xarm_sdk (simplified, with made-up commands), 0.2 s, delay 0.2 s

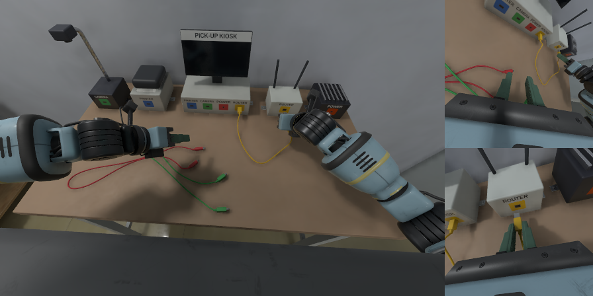R 652 -207 52, 77 2 -64, 1 -100 -1, 15. L 498 143 107, 55 -52 -65, -19 -84 52, 28. Base. Head 3 55. Camera 187 4 517, 57 3 -82, 5 -100 0
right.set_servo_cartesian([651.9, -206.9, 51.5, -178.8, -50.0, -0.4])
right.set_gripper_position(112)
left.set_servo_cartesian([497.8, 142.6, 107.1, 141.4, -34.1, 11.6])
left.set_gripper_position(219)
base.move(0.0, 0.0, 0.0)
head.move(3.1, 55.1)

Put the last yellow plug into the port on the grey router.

right.set_servo_cartesian([659.9, -208.4, 47.2, -179.5, -50.6, 0.2])
right.set_gripper_position(0)
left.set_servo_cartesian([497.8, 142.6, 107.1, 173.8, -49.5, -35.2])
left.set_gripper_position(337)
base.move(0.1, 0.0, 0.0)
